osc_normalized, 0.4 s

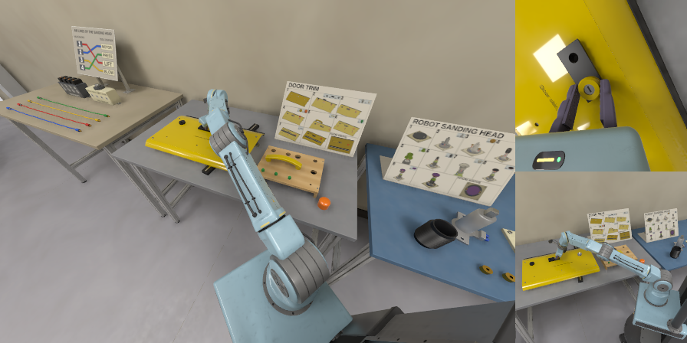R 852 -51 81, 47 16 -87, 32 -95 0, 31. Head -30 47. Camera 9 145 595, 59 -34 -73, -50 -87 0

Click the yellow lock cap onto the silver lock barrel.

[0.000, -0.001, 0.000, 0.008, 0.000, 0.001, -0.18, 0.000, 0.000]
